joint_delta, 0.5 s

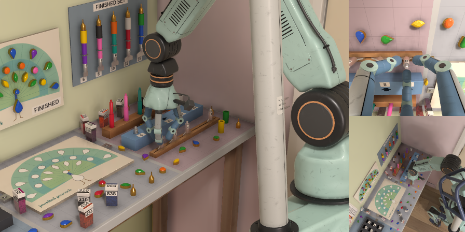R joints -16 20 114 -4 36 -58, 400 119 48, 0 0 -100, 23 97 0, 24, tips 0 -20 146, 18 10 147, -18 10 147. Torso joints 209. Camera -739 886 733, 74 -53 -41, -57 -82 2

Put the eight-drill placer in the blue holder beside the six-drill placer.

R500503500499497500491t500504500i496498500m504498500
